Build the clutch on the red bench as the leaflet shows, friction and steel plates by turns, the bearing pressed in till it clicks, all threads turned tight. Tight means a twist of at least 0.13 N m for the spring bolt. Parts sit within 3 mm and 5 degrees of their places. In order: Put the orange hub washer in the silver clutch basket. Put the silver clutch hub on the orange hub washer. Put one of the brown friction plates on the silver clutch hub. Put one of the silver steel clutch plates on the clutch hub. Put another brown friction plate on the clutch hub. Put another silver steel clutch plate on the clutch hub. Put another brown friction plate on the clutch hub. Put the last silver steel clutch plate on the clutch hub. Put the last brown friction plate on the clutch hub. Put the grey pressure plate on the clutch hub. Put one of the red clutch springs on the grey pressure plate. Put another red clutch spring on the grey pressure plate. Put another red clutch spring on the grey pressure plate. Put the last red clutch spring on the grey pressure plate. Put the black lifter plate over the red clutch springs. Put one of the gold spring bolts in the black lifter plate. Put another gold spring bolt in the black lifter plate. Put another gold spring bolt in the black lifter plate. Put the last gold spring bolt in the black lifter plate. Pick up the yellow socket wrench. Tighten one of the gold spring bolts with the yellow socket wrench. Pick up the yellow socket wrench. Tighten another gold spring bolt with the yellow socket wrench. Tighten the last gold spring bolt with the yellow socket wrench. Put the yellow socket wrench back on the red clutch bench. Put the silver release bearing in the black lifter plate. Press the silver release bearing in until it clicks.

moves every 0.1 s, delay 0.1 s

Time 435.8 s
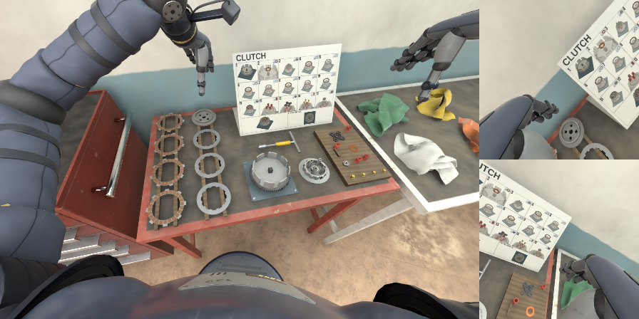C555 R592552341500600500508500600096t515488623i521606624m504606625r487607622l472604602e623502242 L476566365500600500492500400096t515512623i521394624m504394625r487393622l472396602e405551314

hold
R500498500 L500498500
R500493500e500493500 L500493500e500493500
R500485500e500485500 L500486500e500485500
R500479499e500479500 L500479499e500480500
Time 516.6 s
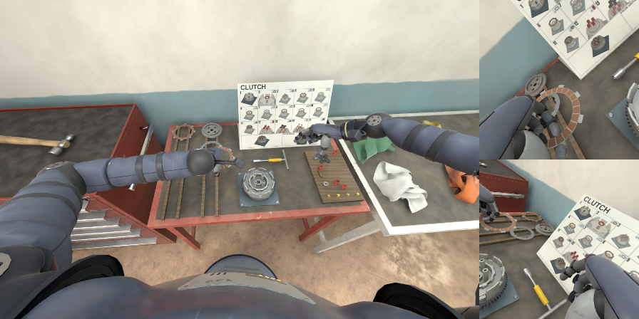C555 R562627354465593489437486577054t515500624i515594625m506544574r490540566l479539560e627560275 L484642338500600500498500400006t518468607i518440609m507455563r490458556l478458551e403593300

L548501475500496500500e549521513
L548500476500496501500e552519510
L545501477500495501500e552517507
L542501478500496500500e548515503
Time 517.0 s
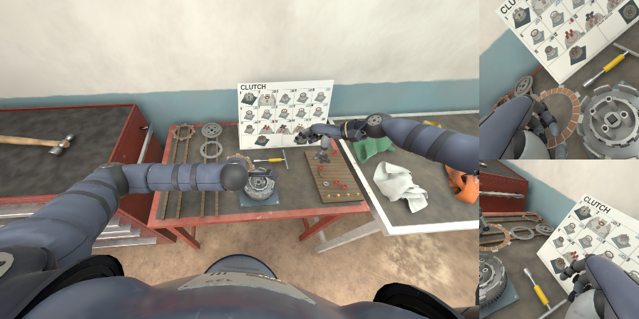C555 R562627354465593489437486577054t515500624i515594625m506544574r490540566l479539560e627560275 L504643328500600500505500400006t518468607i518440609m507455563r490458556l478458551e424601304

L535504482500497500500t499491495i502512493r500499500e539512500
L527506486e530508498
L520508489e522507497
L516507491e517506497
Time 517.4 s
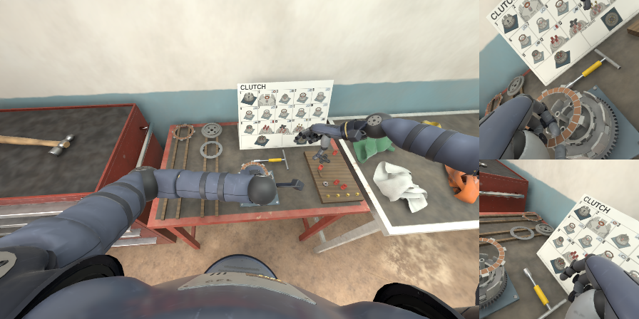C555 R562627354465593489437486577054t515500624i515594625m506544574r490540566l479539560e627560275 L517645321500600500508500400006t517468607i518440609m507455563r490457556l478458551e438605304

L510505495
hold
L500500500
hold
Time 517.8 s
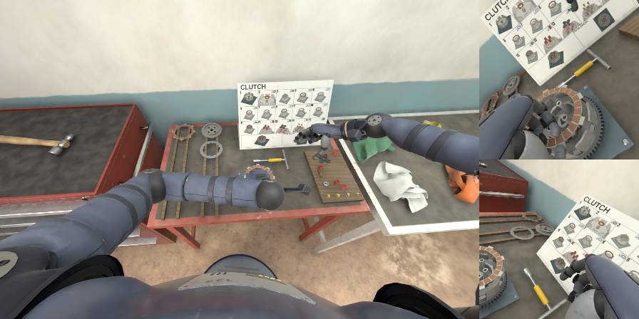C555 R562627354465593489437486577054t515500624i515594625m506544574r490540566l479539560e627560275 L519647320500600500508500400006t517468607i518440609m507455563r490457556l478458551e441606303

hold
hold
L500502500498499497500
L500504501496498494500
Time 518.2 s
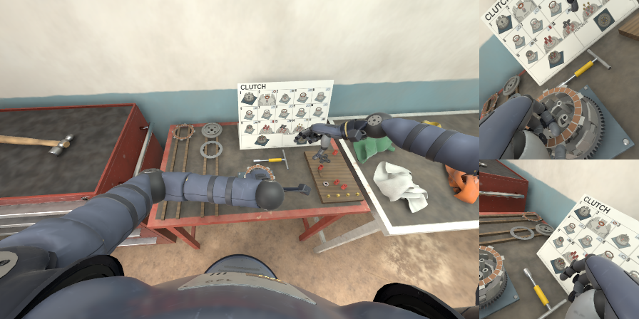C555 R562627354465593489437486577054t515500624i515594625m506544574r490540566l479539560e627560275 L519647320501600499508499400006t517468607i518440609m507455563r490457556l478458551e440606303

L499506501495498494500
L499506500496499495500
L500506500
L500507500499500498500
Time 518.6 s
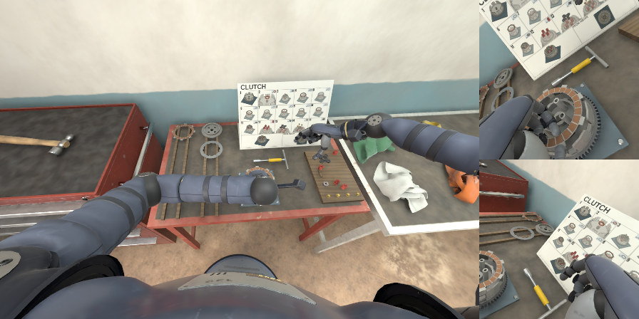C555 R562627354465593489437486577054t515500624i515594625m506544574r490540566l479539560e627560275 L520649320508599494509493401006t517468607i518440609m507455563r490457556l478458551e437608301

L500507500
L500506500500500500500
L500504500
hold
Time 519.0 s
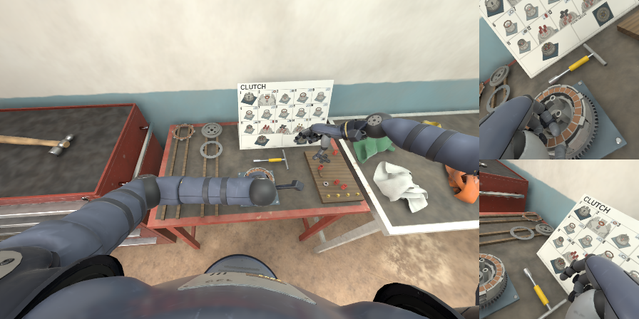C555 R562627354465593489437486577054t515500624i515594625m506544574r490540566l479539560e627560275 L520652320509599493509492401006t517468607i518440609m507455563r490457556l478458551e437609300

L499500499
hold
Lt500494497i502509495
Lt500498499i501503498
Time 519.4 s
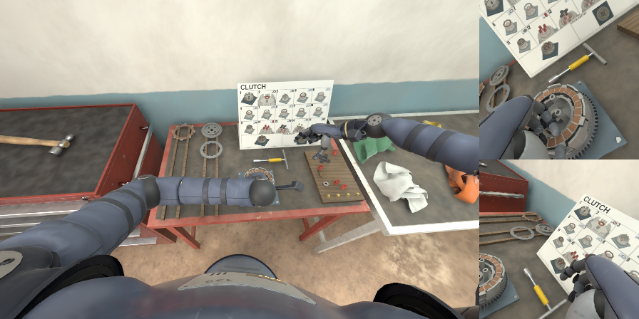C555 R562627354465593489437486577054t515500624i515594625m506544574r490540566l479539560e627560275 L519652320509599493509492401006t517468607i518440609m507455563r490457556l478458551e436609300

Lt500501500i500499500
Lt500502500i499498500
Lt500504501i499496500
Lt500507501i499493499m500500502r500501501l500501501
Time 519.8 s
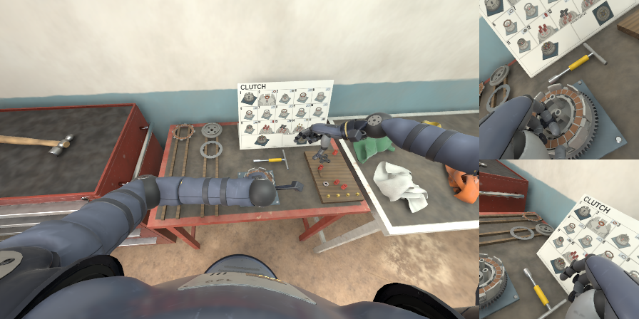C555 R562627354465593489437486577054t515500624i515594625m506544574r490540566l479539560e627560275 L519652320509599493509492401009t517470607i518438609m507455563r490457556l478458551e436609300

Lt500503499m500501505r500500503l500500503
Li500497499m500500506r500501504l500501504
Lm500501504l501503504
Lm499500503r500503504l501502505
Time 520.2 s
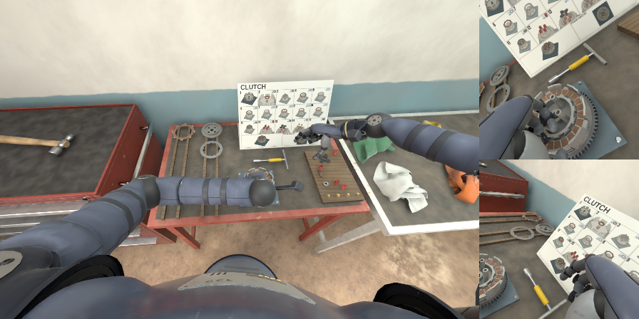C555 R562627354465593489437486577054t515500624i515594625m506544574r490540566l479539560e627560275 L519652320509599493509493401014t517473606i517432608m507456569r490458560l478460555e436609300

L500498501m499500504r500502504
L499489501m499500505r500502503
L496479504m500500506r500500502l500500502e498491508
L484482515500502501500m500500502r500500502e484486510
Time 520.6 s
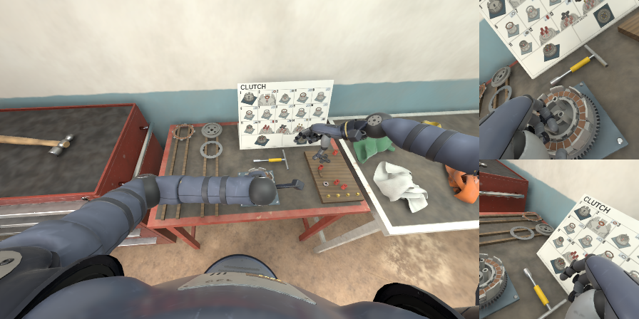C555 R562627354465593489437486577054t515500624i515594625m506544574r490540566l479539560e627560275 L519647321509599493509493401014t517473606i517432608m506457574r490461564l479461559e436607302

L471491526500504502500e470485508
L464499532500505502500r500499501e462485504
L462504535501505502500e461485501
L461506535501505502500e463485498
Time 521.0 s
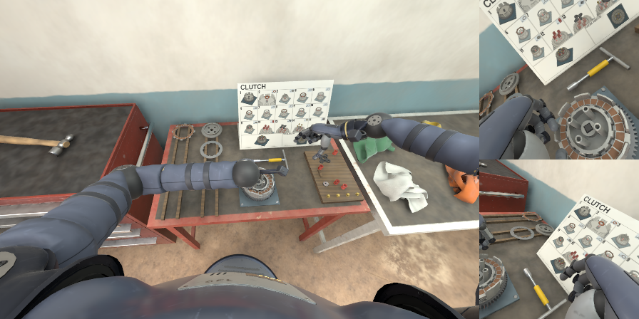C555 R562627354465593489437486577054t515500624i515594625m506544574r490540566l479539560e627560275 L505646333505600493503493400014t517473606i517432608m506456575r490460566l479461560e422601304

L462506535501505502500e465485497
L462506535501505501500e468485496
L462507535501505502500e471485495
L462508534501505502500e475486495
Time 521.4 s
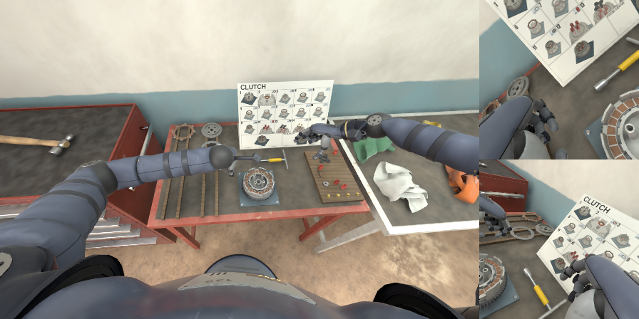C555 R562627354465593489437486577054t515500624i515594625m506544574r490540566l479539560e627560275 L488649348502600494496494400014t517473606i517432608m506456574r490460566l479461560e408594302

L463509534501504501500
L465512531500503501500
L468513529500502501500
L470516527
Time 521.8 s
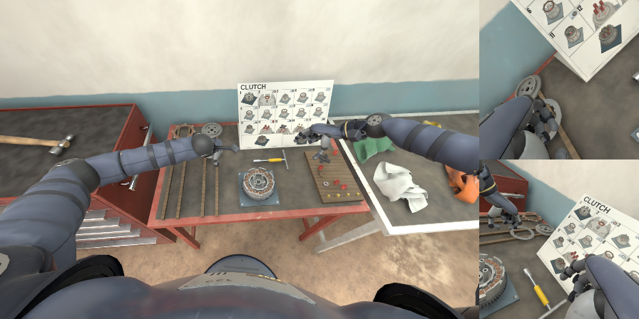C555 R562627354465593489437486577054t515500624i515594625m506544574r490540566l479539560e627560275 L473654362500600494491494401014t517473606i517432608m506456574r490460566l479461560e401590300

L473517525
L477516520501500500500
L483512514
L491506507
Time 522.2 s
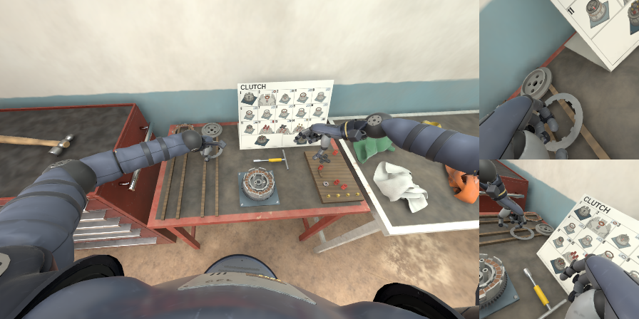C555 R562627354465593489437486577054t515500624i515594625m506544574r490540566l479539560e627560275 L463660371500600495490495401014t517473606i517432608m506456574r490460566l479461560e400591299

hold
hold
hold
hold
L501507500
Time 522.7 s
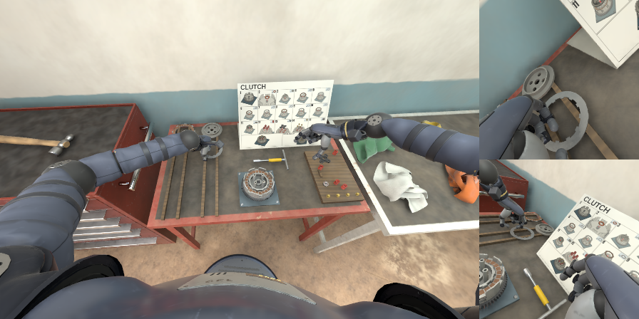C555 R562627354465593489437486577054t515500624i515594625m506544574r490540566l479539560e627560275 L463661371500600495490495401014t517473606i517432608m506456574r490460566l479461560e400591299

L501514500e505503502
L501515500
L500511501500501500500
L501510500
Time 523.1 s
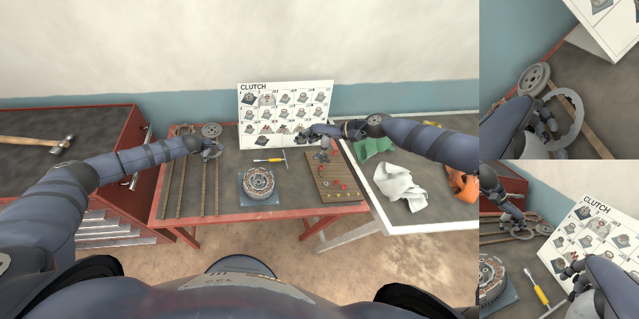C555 R562627354465593489437486577054t515500624i515594625m506544574r490540566l479539560e627560275 L463666371500600495490495401014t517473606i517432608m506456574r490460566l479461560e402592299

L500508500500500500500
L500505500
hold
hold
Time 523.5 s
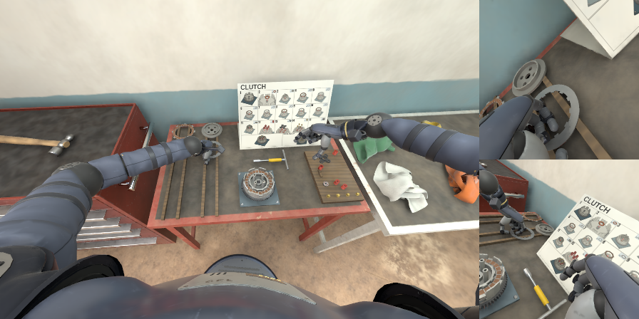C555 R562627354465593489437486577054t515500624i515594625m506544574r490540566l479539560e627560275 L463669372500600495490495401014t517473606i517432608m506456574r490460566l479461560e403593299

hold
Lt501495500i501505500
hold
Li500505500
Li500505500
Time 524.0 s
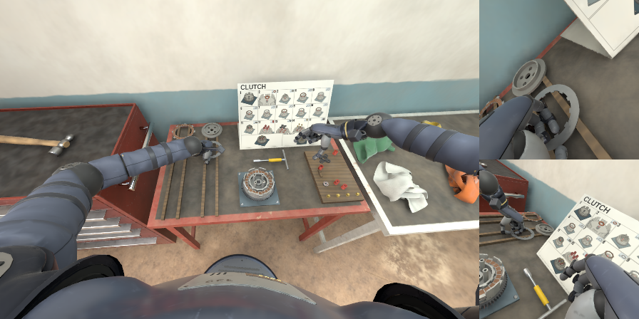C555 R562627354465593489437486577054t515500624i515594625m506544574r490540566l479539560e627560275 L463669372500600495490495401007t518469606i518437608m506456574r490460566l479461560e403593299

Li500505500
Lt500498500i501505500
Lt500500499i500502498
Lt500494497i501507496m500500498r500500498l500500498
Lt501488494i502512493m500500497r500500497l501500497
Lt502486493i503513492m500500497
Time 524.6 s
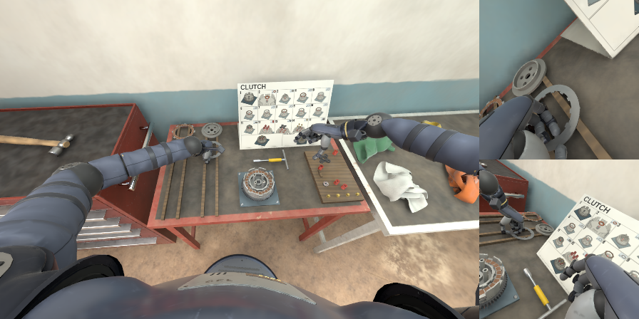C555 R562627354465593489437486577054t515500624i515594625m506544574r490540566l479539560e627560275 L463669372500600495490495401003t518467605i518441607m506456573r490460565l478461559e403593299

Lt502486494i503514493m500500497r500500497l501499497
Lt501488495i502511495m500500497r500500497
Lt501491496i501508497m500500497l500500498
Lt501494497i501505498m500500497r500500497l500500498
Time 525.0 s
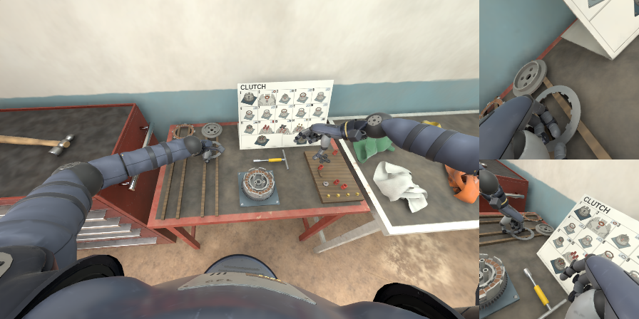C555 R562627354465593489437486577054t515500624i515594625m506544574r490540566l479539560e627560275 L463668372500600495490495401001t518466606i519443607m506456569r490460561l479460555e403593299

Lt500498499i500503500r499499498
Li500502500m501500500r499499500l500499500
hold
L500500499m500500502r500500502l500500502
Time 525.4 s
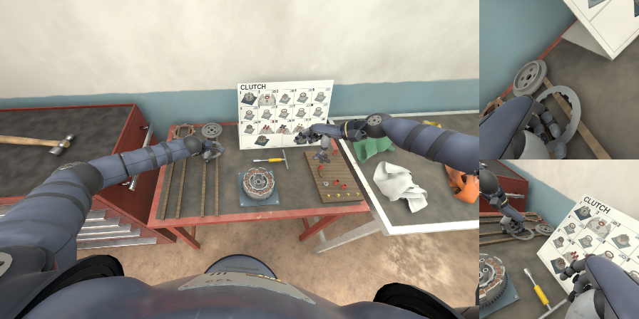C555 R562627354465593489437486577054t515500624i515594625m506544574r490540566l479539560e627560275 L463668372500600495490495401001t518466606i518443607m507456567r490459560l478459554e403593299

L499496499r500500502
L500492500t501498498m499500502
L500488500l501501501
L501488500
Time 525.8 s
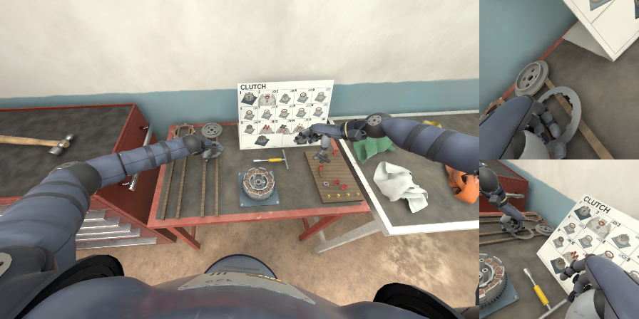C555 R562627354465593489437486577054t515500624i515594625m506544574r490540566l479539560e627560275 L463665371500600495490495401001t518466606i518442608m506457569r490459562l478460556e401592299

L500489500
L501485499
L502477498i501504498
L507467494
